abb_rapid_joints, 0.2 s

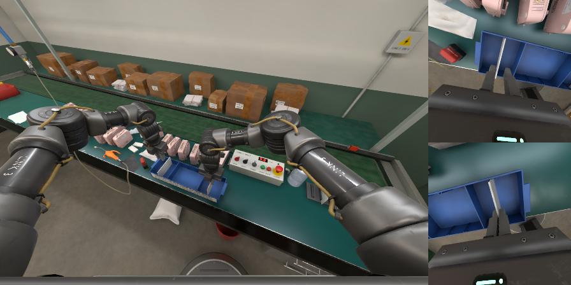R joints 82 -6 -114 75 -66 -2 14, 493 12 88, 0 0 -100, -38 -92 0, 2. L joints 86 27 -109 68 -69 4 110, 611 288 134, 1 0 -100, -38 -92 0, 20. Torso joints 798. Base. Head 0 46. Camera 131 0 746, 70 0 -72, 0 -100 0
T_ROB_R: MoveAbsJ [82.1,-5.7,-113.9,75.0,-65.7,-1.6,14.4], vmax, fine, tool0;
T_ROB_R: g_MoveTo 1.7;
T_ROB_L: MoveAbsJ [85.9,26.5,-108.9,67.6,-69.2,4.0,110.1], vmax, fine, tool0;
T_ROB_L: g_MoveTo 19.7;
Set_torso [798.4];
Set_base [0.0,0.0,0.0];
Set_head [0.0,45.8];

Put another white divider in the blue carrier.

T_ROB_R: MoveAbsJ [80.6,-6.5,-116.6,72.8,-63.0,-1.6,13.4], vmax, fine, tool0;
T_ROB_R: g_MoveTo 0.0;
T_ROB_L: MoveAbsJ [86.0,26.6,-108.8,67.8,-69.3,4.0,110.2], vmax, fine, tool0;
Set_torso [797.5];
